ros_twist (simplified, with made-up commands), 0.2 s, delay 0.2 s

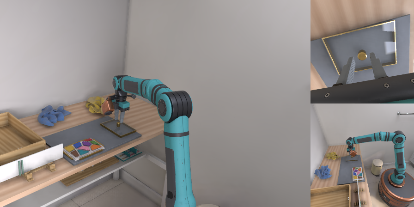R 798 -40 74, 0 0 -100, -96 -27 0, 35. Base. Camera -672 705 916, 76 -51 -40, -51 -85 11

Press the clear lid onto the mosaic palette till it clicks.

twist: {linear: {x: -0.001, y: 0.000, z: -0.096}, angular: {x: 0.00, y: 0.00, z: 0.00}}
gripper: {position: 0.035}
cmd_vel: {linear: {x: 0.000, y: 0.000}, angular: {z: 0.00}}
